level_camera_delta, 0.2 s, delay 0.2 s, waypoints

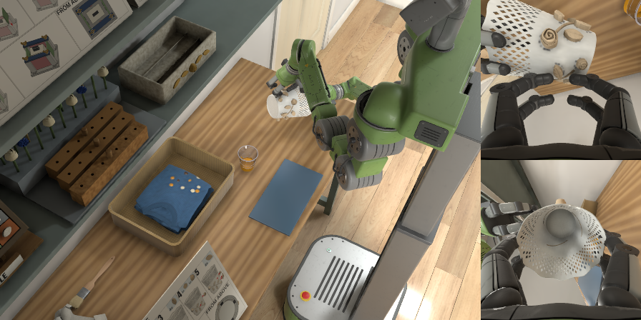R 273 1445 1432, -89 -14 -43, -21 97 12, 112, tips 18 -64 147, 18 64 147, -18 64 147, -18 -62 147. L 192 1372 1419, -19 94 29, -83 0 -55, 21, tips 19 18 131, 18 -18 131, -18 -18 130, -18 18 130. Base. Camera 1606, 2 78 62, 100 -3 0

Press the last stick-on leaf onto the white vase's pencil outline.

R500499499499500501485t499527503i501456501m501458501r501536501 L501504500500499500501t500500500i500500500m500501500r500500500 B500500500
